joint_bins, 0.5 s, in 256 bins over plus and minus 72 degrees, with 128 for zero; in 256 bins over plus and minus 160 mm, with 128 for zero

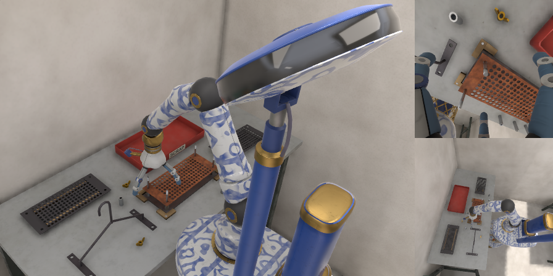R joints 5 25 2 116 -1 39 83, 468 -24 96, 0 0 -100, 8 -100 0, 142, tips 0 -94 139, 82 47 139, -82 47 139. Torso joints 527. Base. Camera -325 688 1130, 49 -62 -61, -75 -66 7

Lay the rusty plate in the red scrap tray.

138 123 125 135 130 126 120 255 128 127 127 128 128 128 128 128 128 128 128 128 128
